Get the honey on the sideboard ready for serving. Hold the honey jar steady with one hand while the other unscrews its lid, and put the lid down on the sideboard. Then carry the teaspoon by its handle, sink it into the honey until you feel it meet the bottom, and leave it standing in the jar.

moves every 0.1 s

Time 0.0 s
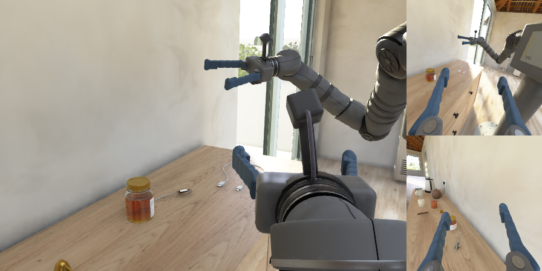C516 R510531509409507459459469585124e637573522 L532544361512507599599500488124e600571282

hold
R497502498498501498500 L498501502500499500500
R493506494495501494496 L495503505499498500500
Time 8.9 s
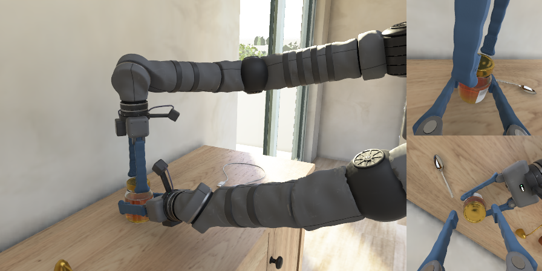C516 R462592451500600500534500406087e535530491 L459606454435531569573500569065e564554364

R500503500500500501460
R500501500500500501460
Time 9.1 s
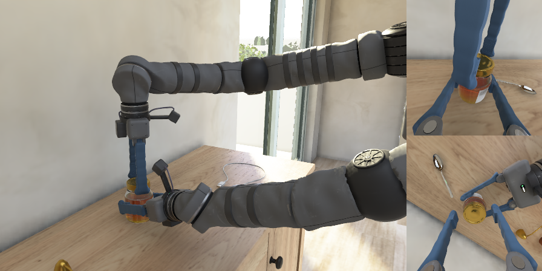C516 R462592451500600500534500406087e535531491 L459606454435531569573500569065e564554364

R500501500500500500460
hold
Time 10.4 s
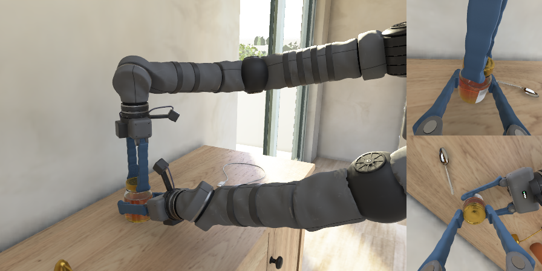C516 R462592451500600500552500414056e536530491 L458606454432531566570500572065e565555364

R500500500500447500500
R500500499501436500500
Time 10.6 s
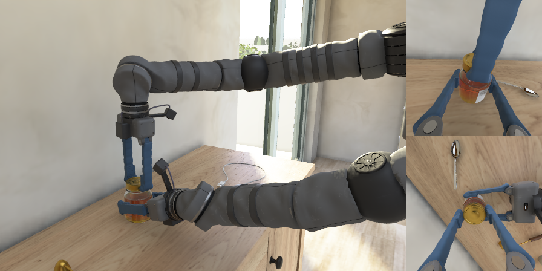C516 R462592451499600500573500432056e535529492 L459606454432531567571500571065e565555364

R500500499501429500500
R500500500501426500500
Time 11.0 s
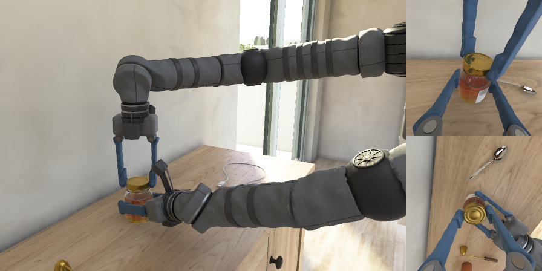C516 R462592451499600499600501505056e535525492 L459606454435530569573500569065e564554364

R500500500501425500500
R501500500501425500500
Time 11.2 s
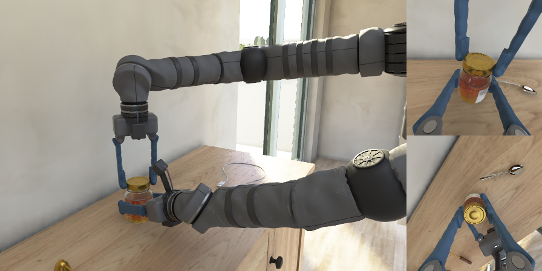C516 R462592451500600499590501544056e535523493 L459606454435530569573500569065e564554364

R501500500501424500500
R501500500501424500500
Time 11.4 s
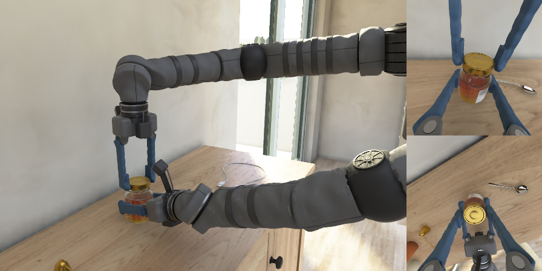C516 R462592451500600499572501569056e534521492 L459606454435530569573500569065e564554364

R501500500501424500500
R501501500501424500500
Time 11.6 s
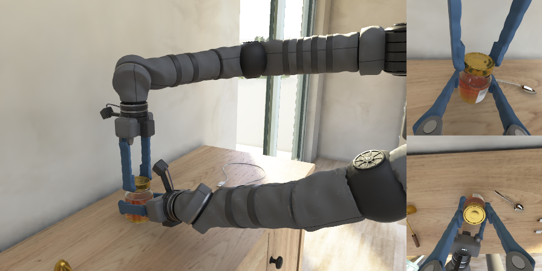C516 R462592451500600499528501596056e534520492 L459606454434530569573501569065e564554364

R501501501501424500500
R501501501501424501500
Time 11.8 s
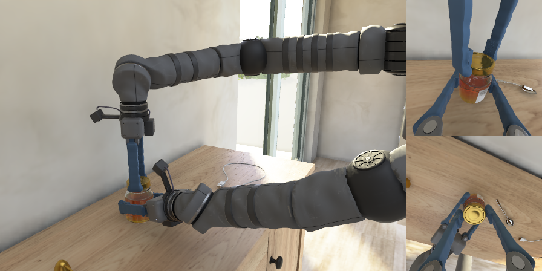C516 R462592450500600499487501599056e534518492 L459606454434530569573501569065e564554364

R501501501501425501500
R501501502501425501500
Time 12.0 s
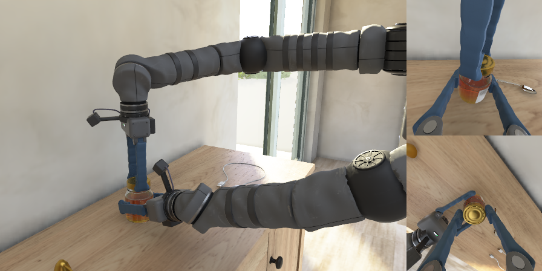C516 R462592450500600499449500586056e534517492 L459606454434530569573501569065e564554364

R501501502501425501500
R501501502501424500500
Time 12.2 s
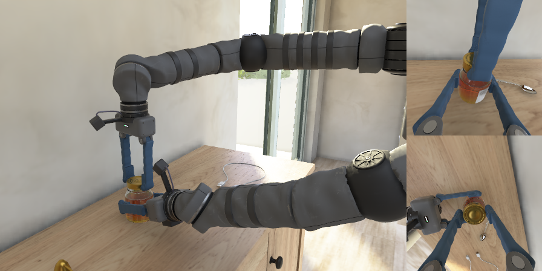C516 R462592450500600500419500559056e534515492 L459606454434530569573501569065e564554364

R501501502501424501500
R500501503501424500500 L500501499
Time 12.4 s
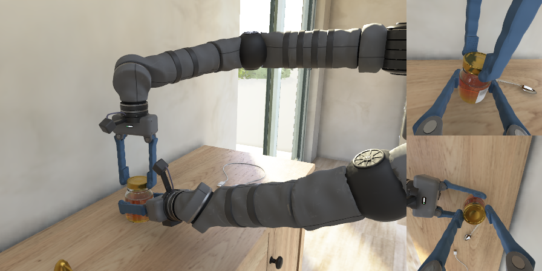C516 R462592450500600500405500531056e534514492 L459606454435531569573501569065e564554364

R500501503501425501500
R500501503501425500500
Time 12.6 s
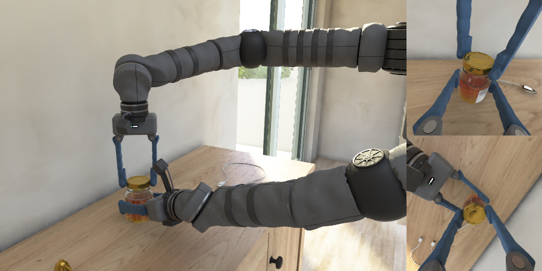C516 R462592450500600500400500491056e533513492 L459606454435531569573501569065e564554364

R500501503500426501500
R499501503500433501500
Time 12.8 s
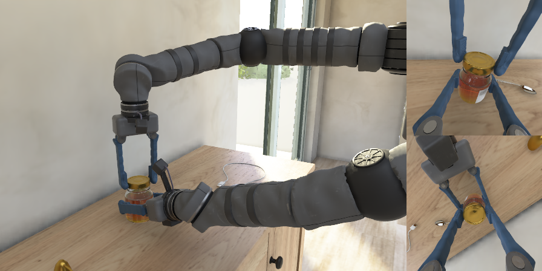C516 R462592450500600500412500452056e533511492 L459606454435531569573500569065e564554364

R499501502500445501500
R499498502501464500500
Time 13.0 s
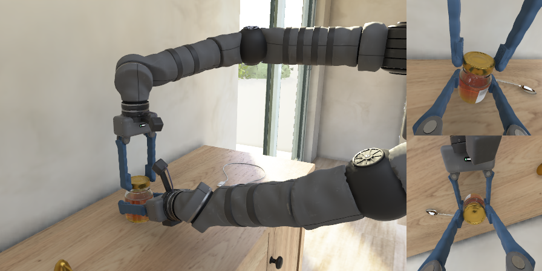C516 R462592450499600499438499422056e534511492 L459606454435531569573500569065e564554364

R499496502501481500500
R499495502
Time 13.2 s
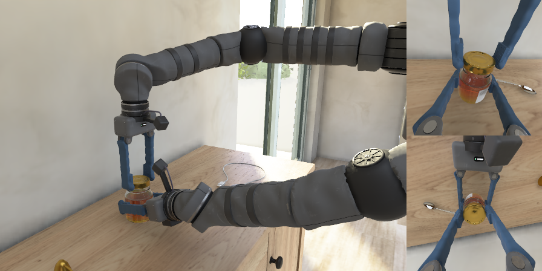C516 R462591450500600500446500416056e534510492 L459606454435531569573500569065e564554364

hold
hold
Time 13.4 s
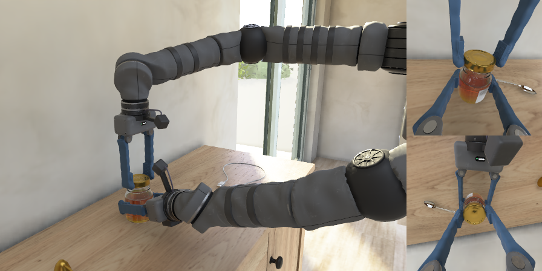C516 R462591451500600500447500415056e534510492 L459606454435531569573500569065e564554364

R499499501500500500500
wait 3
R499495501500502500500
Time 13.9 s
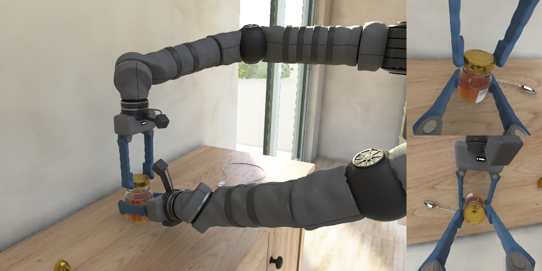C516 R462591451500600500447500415056e534510492 L459606454435531569573500569065e564554364

R500490501500504500500
R504482503501509500500
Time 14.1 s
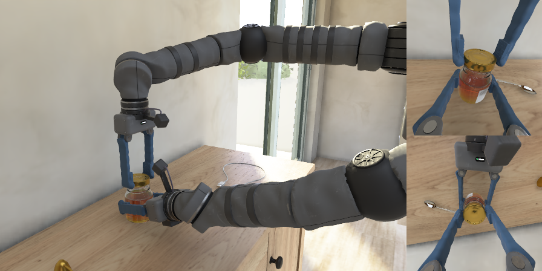C516 R462590451500600500447500415056e534509492 L459606454435531569573500569065e564554364

R513477505501514500500e508491516
R532481509500520500500
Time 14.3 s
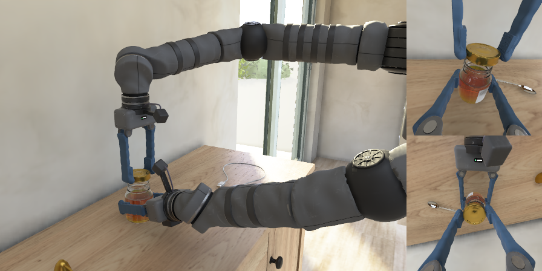C516 R463586451500600500441500419056e534507493 L459606454435531569573500569065e564554363

R551490513500525500500
R563501517500529500500
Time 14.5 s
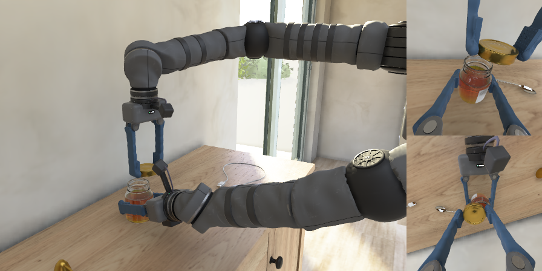C516 R470584453499600501432500427056e538507500 L459606454435531569573500568065e564554363

R568511517499531499500
R567522517499533499500
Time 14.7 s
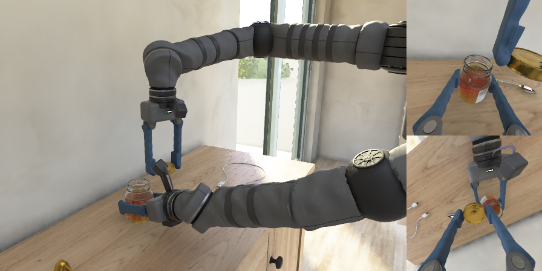C516 R480585456498600501421499439056e543507509 L459606454435531569573500568065e564554363

R564532516499534499500
R558541515500535499500
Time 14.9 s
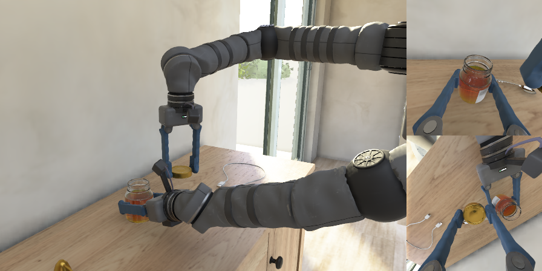C516 R490589458499600501411499454056e549510517 L459606454435531569573500569065e564554363

R551547513499535499500
R537552510499535499500
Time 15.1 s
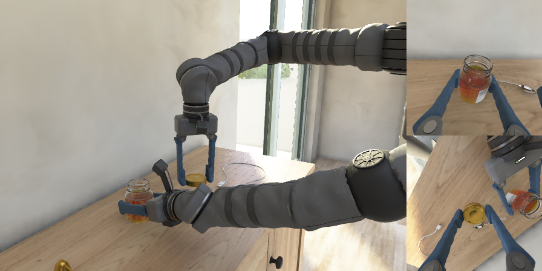C516 R499596461499600501404499472056e553513521 L459606454435531569573500569065e564554363

R524553506499533499500
R512545503500524500500
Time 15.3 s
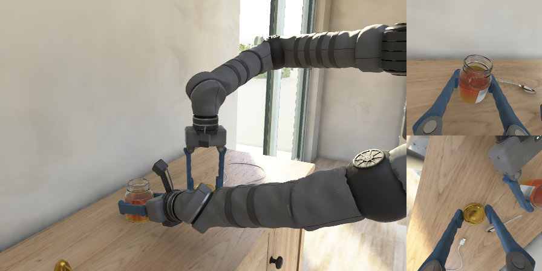C516 R504604462500600500400500490056e556517523 L459606454435531569573500569065e564554363

R505533501500515500500 L500501500500499499540
R501520500 L500501500500500499540
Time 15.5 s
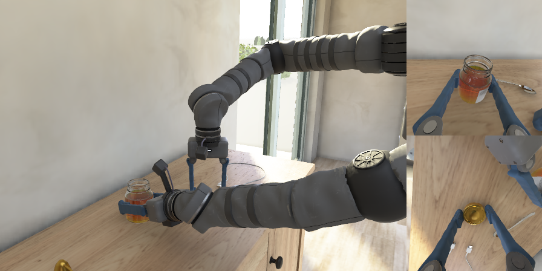C516 R505610462500600500400500500056e556520523 L459606454435531569573500569065e564554363

L500501500500500499540
R499505500 L500500500500500500539
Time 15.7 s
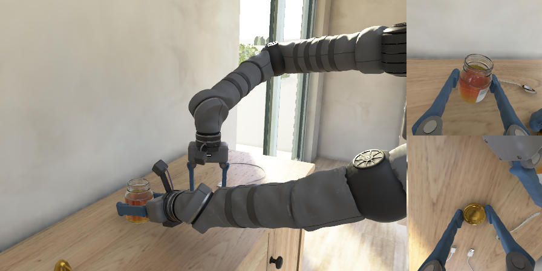C516 R505613462500600500400500503056e556521523 L459607454435531569573500569076e564554363

R500502500500500500522
hold
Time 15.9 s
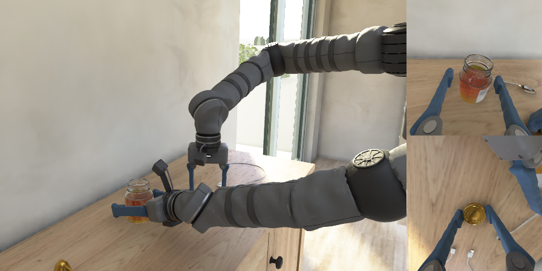C516 R505614462500600500400500504056e556522523 L459606454435531569573500569105e564554363

R500501500
hold
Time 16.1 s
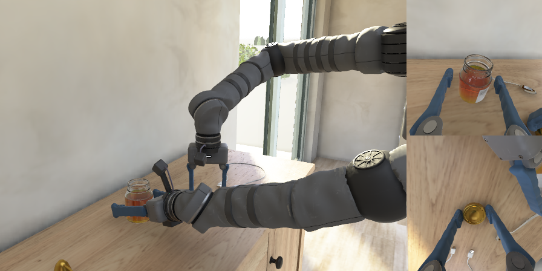C516 R505614462500600500400500504059e556522523 L459606454435531569573500569106e564554363

hold
hold
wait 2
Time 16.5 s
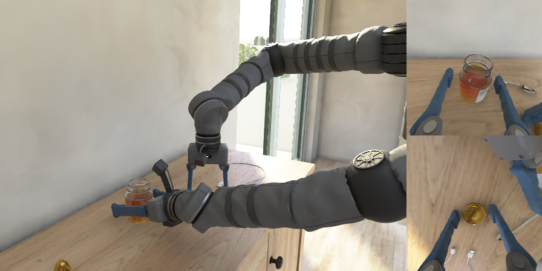C516 R505614462500600500400500504079e556522523 L459606454434531569572500569106e564554363

R500494500 L504497496
R500488500 L509493490
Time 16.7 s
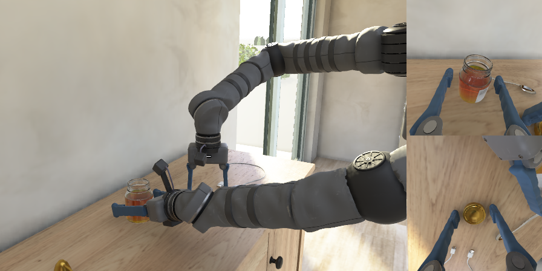C516 R505614462500600500400500504079e556522523 L459606454434531569573500569106e564554362

R499478501499501501500 L518485480
R498470501499503502493 L526478472500500499497
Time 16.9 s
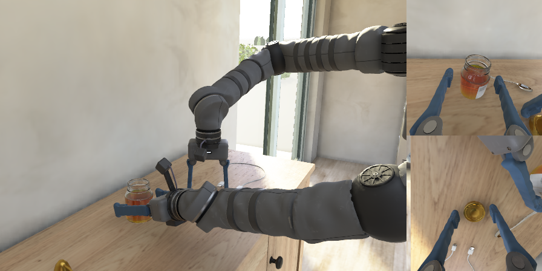C516 R505610462499600500400500504079e556521523 L462604450434531569572500569106e563556354

R493469505496508506500 L531471468503500496500e497506421
R488474507493515511484 L533466468507500491483e498497427
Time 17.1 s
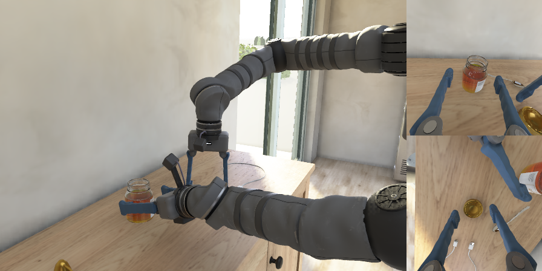C516 R504606462498600499400498506079e558519525 L466601446434531568572499570106e562557341

R482484512489522516500 L530464474514499483500e496487438
R477491515486527520476 L526462482521499475470
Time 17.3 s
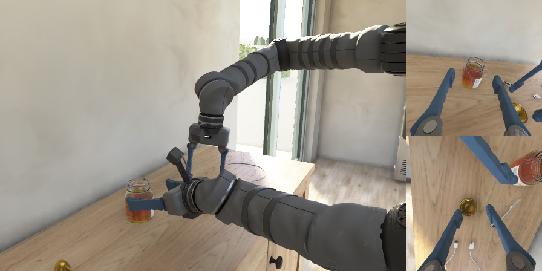C516 R501602465487599494403488521054e562518529 L472594441437532570570487570085e562556331

R475496517483530521500 L521462489527497466500
R473498518480531521492 L517462494530497460486
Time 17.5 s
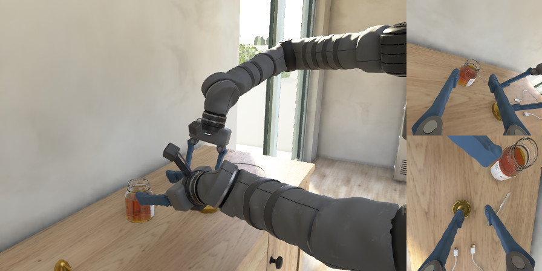C516 R497602467474596488409480538049e568519533 L475588439441532574565464567071e560552324

R473498518477530521500 L514461497530496455500
R473498518474529520492 L513462499529496453487
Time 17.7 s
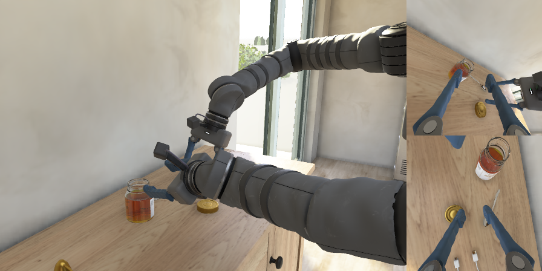C516 R493602470461590482420476555041e574519537 L478582439448533578552439560057e558545320

R474498518472528520500 L513461500528496451500
R474497518470527519492 L512461498526495450488
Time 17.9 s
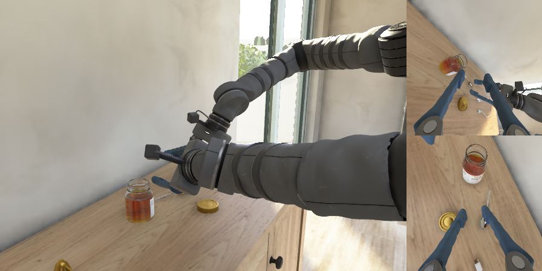C516 R488601473449583477432477570033e580520539 L480576439455534583533420550043e554532319

R475497518470524517500 L508462495523494452500
R477497516470521515500 L506464492519494454500
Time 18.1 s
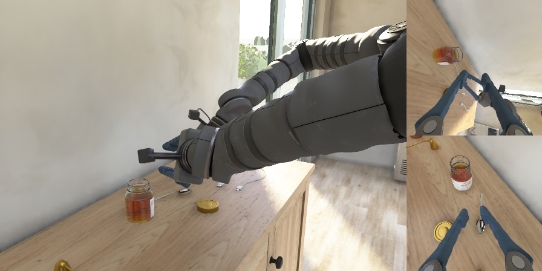C516 R484601476438573472444484581031e584520541 L482570439461534586508409540036e551513322

R482499513474516512500 L505469493515495461496e502428528
R488500509481511509500 L504477496510497472500e503457519
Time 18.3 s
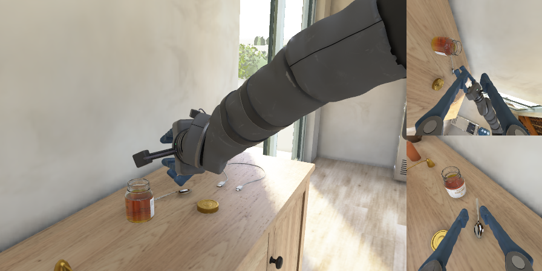C516 R481600478432566469451490587031e587520542 L482566438465534587492406533032e551499327

R493500505487507506500 L503486499506498482500e502479509
R495499503491504504497e506509501 L502491499504499488500e501489505
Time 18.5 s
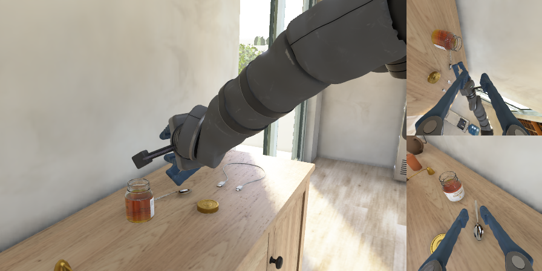C516 R480600479427560466456497590031e587521542 L483563437468534588478407528032e551495328

R496500502494503502500e506511501 L502494500503500492500e501494502
R498500502 L501496500502500495500e501497501
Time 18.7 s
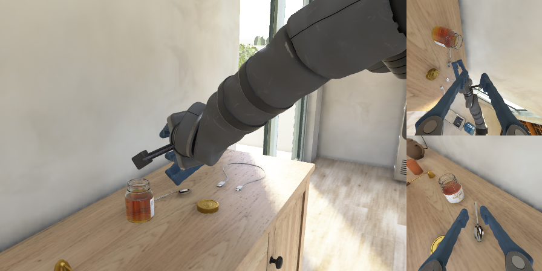C516 R480600479426558465457499590031e588522542 L483562437470534589474407527032e552494329

Le500499501
L500500500500500499500
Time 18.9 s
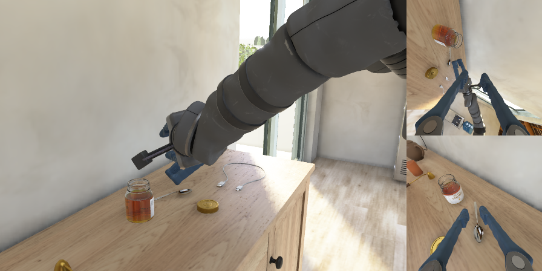C516 R479600479426558465457500590028e589523543 L484562437470534589473407526032e552494329

hold
hold
hold
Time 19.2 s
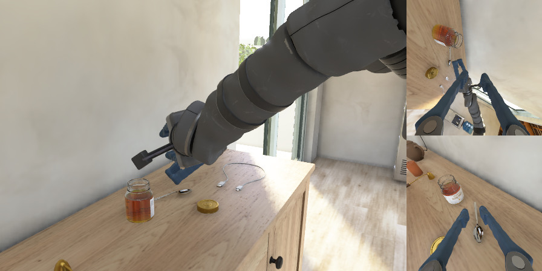C516 R479600480426558465458500591028e589523543 L483562437470534589472408527032e552493329

hold
R499504500
R497508499500501500495
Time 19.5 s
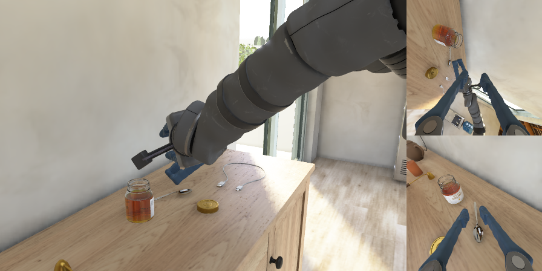C516 R479601480426558465458500591028e589523543 L484562437470534589472408527032e552493329

R493515498
R491521497500501501492
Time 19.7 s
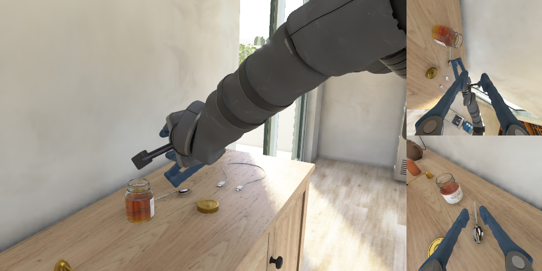C516 R478603479426558466458500591026e588525542 L484562437470534589472408527032e552493329

R490524497
R492524498
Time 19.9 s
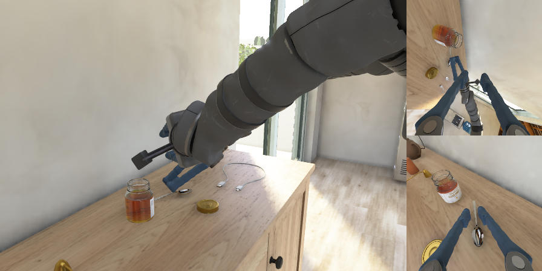C516 R477607479425557466458500591020e587529541 L483562437470534589472408527032e552493329

R494520499
R497516499
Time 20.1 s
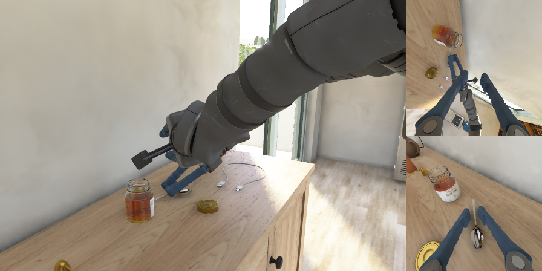C516 R476610478425557466458500591020e587533540 L483562437470534589472408527032e552493329

R498511500500501500500
R500507500
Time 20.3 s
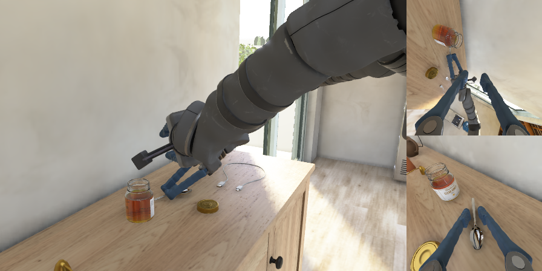C516 R475612478425557466459500591020e587535539 L484562437470534589472408527032e552493329

R500504500
hold
